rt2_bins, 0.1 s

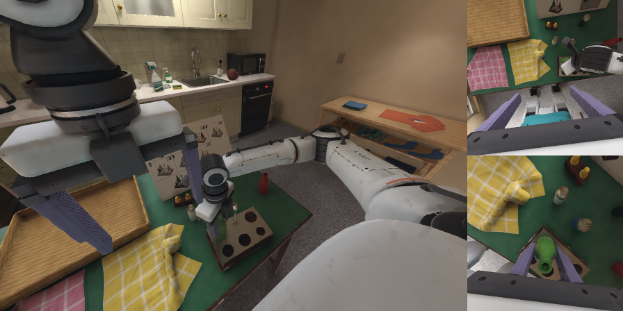R 394 -170 94, 0 0 -100, 45 -89 0, 52. L 326 -32 377, 0 0 -100, 0 -100 0, 128. Base. Head -35 37. Camera 141 -50 603, 65 -46 -60, -58 -81 0

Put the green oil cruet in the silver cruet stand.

0 128 128 124 128 128 128 167 128 128 128 128 128 128 0 128 128 128 128 128
